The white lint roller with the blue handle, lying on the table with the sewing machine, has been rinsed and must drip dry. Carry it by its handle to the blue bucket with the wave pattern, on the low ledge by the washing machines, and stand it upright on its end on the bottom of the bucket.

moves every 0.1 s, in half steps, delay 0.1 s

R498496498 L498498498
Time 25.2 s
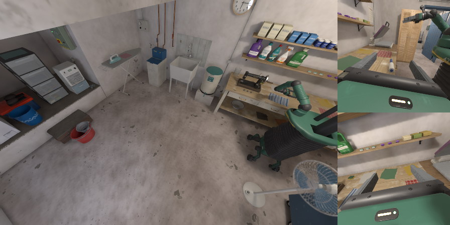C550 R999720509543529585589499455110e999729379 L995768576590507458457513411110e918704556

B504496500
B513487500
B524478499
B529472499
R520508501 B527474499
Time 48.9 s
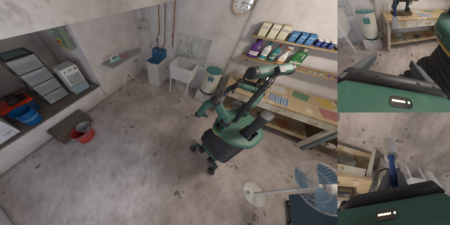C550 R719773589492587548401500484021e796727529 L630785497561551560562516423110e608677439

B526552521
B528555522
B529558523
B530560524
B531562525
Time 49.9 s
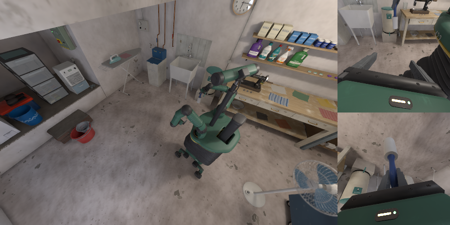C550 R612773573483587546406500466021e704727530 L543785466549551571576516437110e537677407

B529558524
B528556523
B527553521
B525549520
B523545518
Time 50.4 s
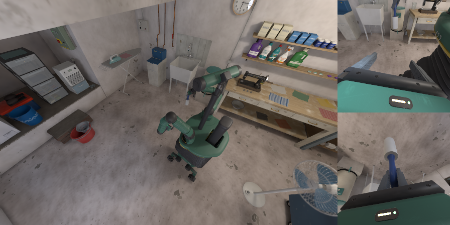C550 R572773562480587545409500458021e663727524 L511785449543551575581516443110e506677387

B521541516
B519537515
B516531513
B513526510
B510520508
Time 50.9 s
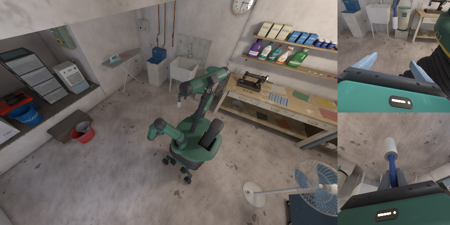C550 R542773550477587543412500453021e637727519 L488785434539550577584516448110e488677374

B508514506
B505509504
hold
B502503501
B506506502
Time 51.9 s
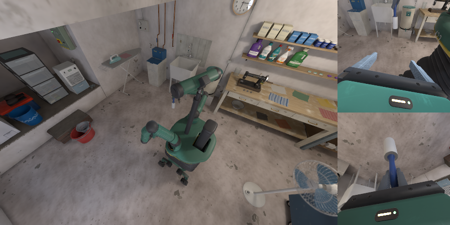C550 R521773545475587542413499450021e613727516 L471785427536551578585516450110e470677365

B529533511
B532537512
B535541513
B538544514
B540546515
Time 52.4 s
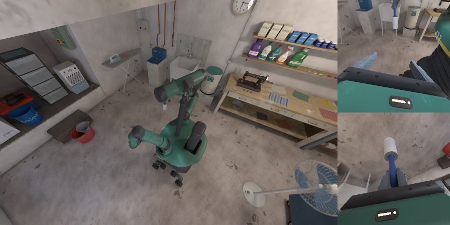C550 R486773536473587541416499446021e580727511 L442785416532551580588516455110e445677353

B542548516
B543551517
B544552517
B545553517
B546554518
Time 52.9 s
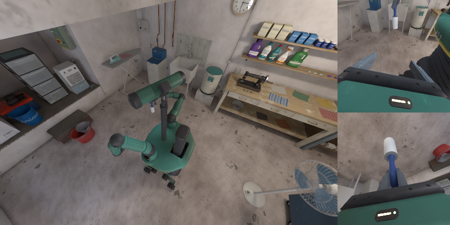C550 R436773519470587539420500440021e537727502 L401785396526551582591516461110e412677336

B546554518
B545553517
B544553517
B544552517
B543550516
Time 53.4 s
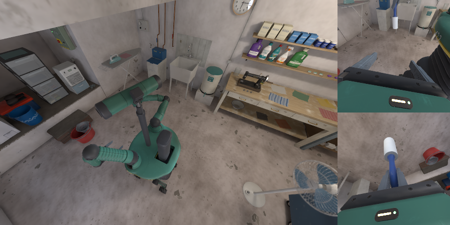C550 R391773499468587537424500435021e492727490 L364785374521551584593516468110e379677315

B541547515
B539545515
B536543514
B534540513
B531536512
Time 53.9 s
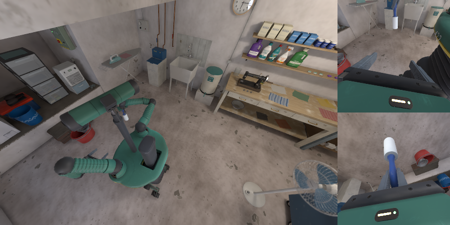C550 R354773481466587535428500431021e456727477 L334785355516551585595516473110e352677297

B528532511
B524528509
B521524508
B517519507
B513515505
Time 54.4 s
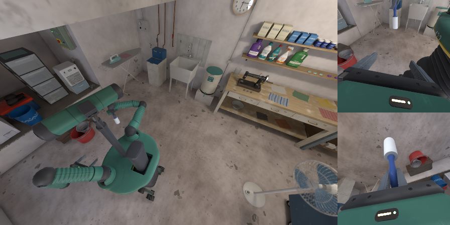C550 R334773470465587534430500429021e434727469 L318785343513550585596516476110e336677285

B509510503
B505506502
hold
B504502500
B510504500
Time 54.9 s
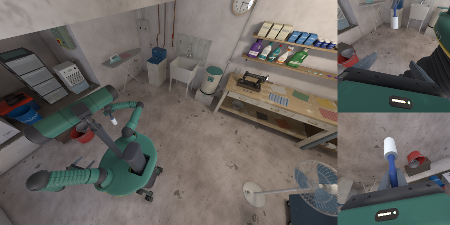C550 R331773468464587534430500428021e429727467 L316785341513551585596516476110e333677282

B516508501
B521511502
B526513503
B531515503
B536518503
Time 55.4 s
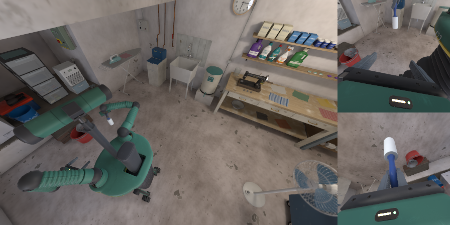C550 R313773466464587534431500427021e413727465 L299785339512551585596516477110e319677279

B540520504
B544522504
B549523504
B552525505
B555527505
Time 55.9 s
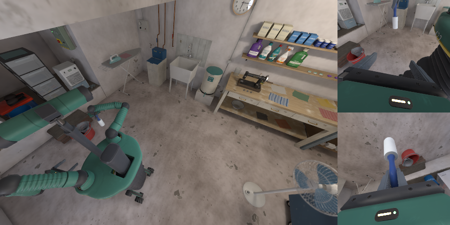C550 R281773460464587533432500426021e383727461 L269785333510551586596516479110e291677274

B557529505
B559530506
B561530506
B563530506
B563531506
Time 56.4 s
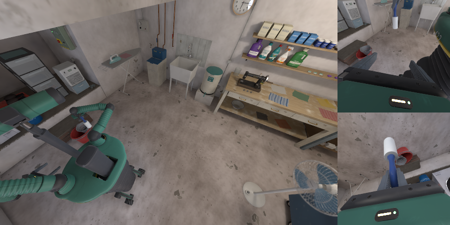C550 R241773452463587532434500425021e343727456 L232785325508551586597516481110e256677267

B563532506
B563532506
B563531506
B562530505
B560530505
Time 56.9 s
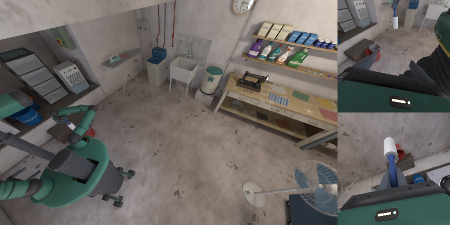C550 R203773444462587531436500424021e301727449 L196785316507551586597516483110e218677258

B558529506
B556527506
B553526505
B549524504
B545522504
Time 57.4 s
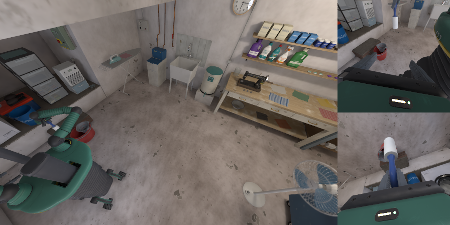C550 R167773435462587531437500422021e265727442 L163785307505551586598516485110e186677250

B541521504
B537519504
B533516503
B528513502
B522511502
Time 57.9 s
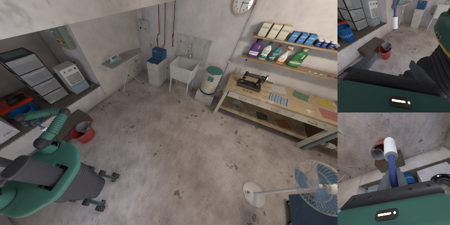C550 R142773428462587530438500421021e242727437 L140785301504551586598516486110e165677244

B517508502
B512506501
B507503500
hold
hold
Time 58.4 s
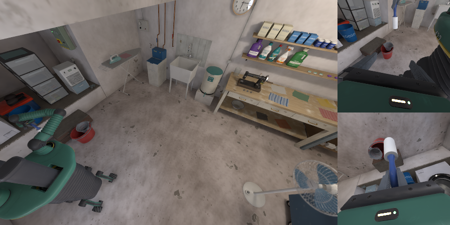C550 R137773427461587530438500421021e235727436 L135785299504551586598516486110e159677242

hold
hold
hold
hold
hold
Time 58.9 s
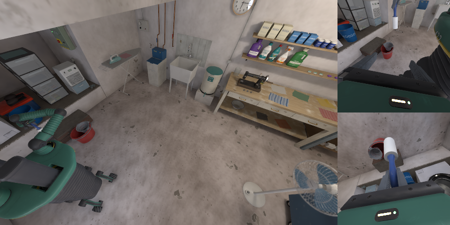C550 R137773427461587530438500421021e235727436 L135785300504551586598516486110e159677242

hold
B501500500
B504500500
B509499499
B514498499
B518498499
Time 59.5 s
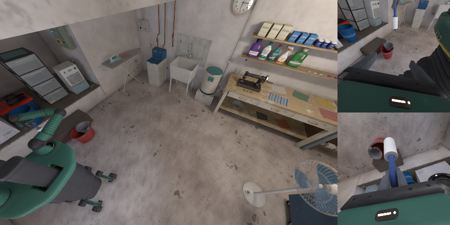C550 R135773428461587530438500421021e231727437 L133785300504551586598516486110e155677243

B523498498
B528497498
B532496498
B537496497
B541496496
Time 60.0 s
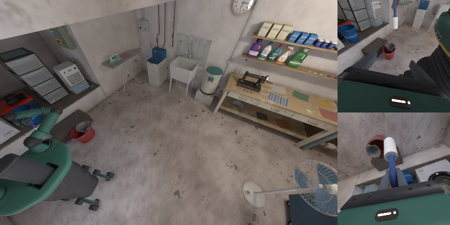C550 R121773434461587530438500422021e217727442 L118785306504551586598516486110e139677250

B544495496
B548495497
B552495496
B555494496
B558494496
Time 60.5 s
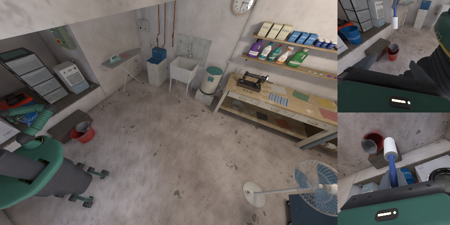C550 R095773446462587531436500423021e192727452 L090785318506551586597516484110e112677260

B561493495
B563493495
B565493495
B567493495
B569493495
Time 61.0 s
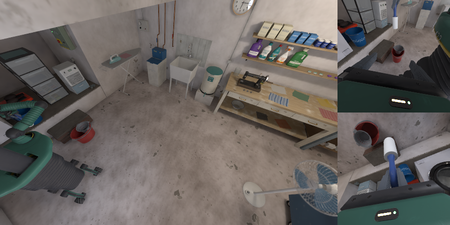C550 R063773460463587532435500424021e161727464 L056785333508551586597516482110e077677274

B570493494
B571492494
B572492495
B572492495
B572492494
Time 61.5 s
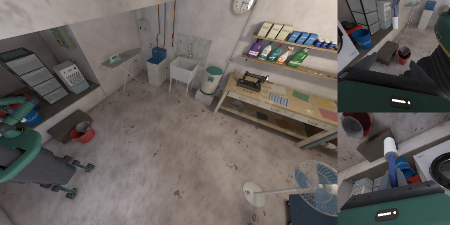C550 R032773475463587532434500425021e126727479 L022785348509551586597516480110e038677291

B571492494
B571493495
B570493495
B568493495
B566493495
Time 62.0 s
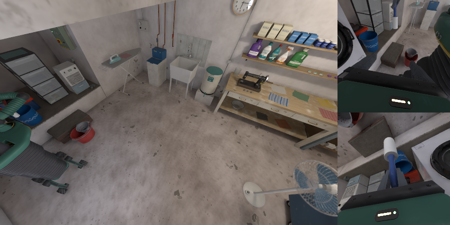C550 R000773493464587533432500427021e092727494 L000785366511551585596516478110e000677308

B565493495
B563493495
B560493495
B557494495
B554494496
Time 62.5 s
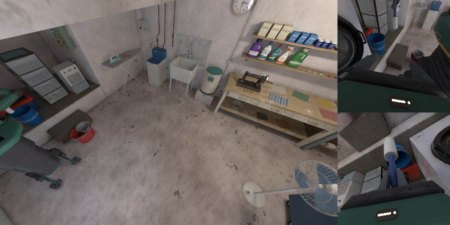C550 R000773511465587534430500428021e063727508 L000785384513551585596516476110e000677324

B551494497
B547495497
B543496496
B539496496
B535496497
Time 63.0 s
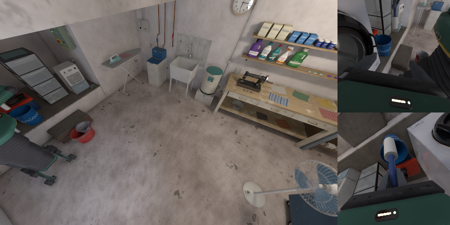C550 R000773522465587534429500429021e041727519 L000785395514551585595516475110e000677336

B531497498
B526497498
B522498498
B517498499
B512499499
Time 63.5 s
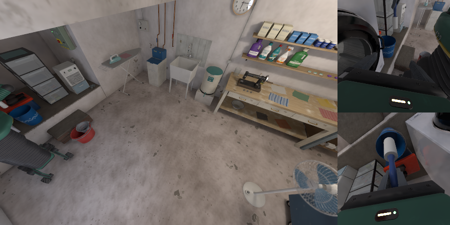C550 R000773529465587535429500430021e030727525 L000785403515551585595516474110e000677343

B508499500
hold
hold
hold
hold
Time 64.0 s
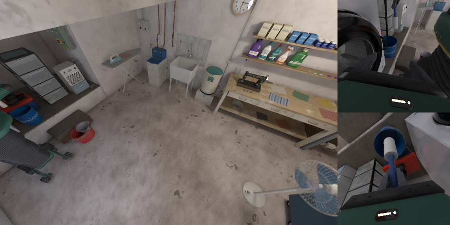C550 R000773530465587535429500430021e028727526 L000785404515551585595516474110e000677344

hold
hold
R502500498 L500502498
R502514498e500518500 L502516498e500518500
R502530498e498536500 L502532498e502536500
